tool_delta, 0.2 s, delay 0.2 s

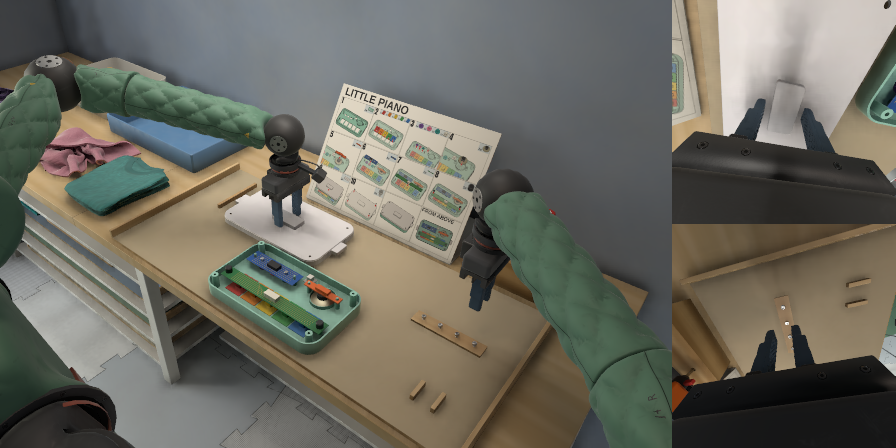R 257 672 703, 0 100 0, -62 0 -78, 22. L -104 758 1064, 0 100 0, -62 0 -78, 51. Camera 802, 1 59 81, 100 -1 0

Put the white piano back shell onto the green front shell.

R500500500 L500500502500500500460
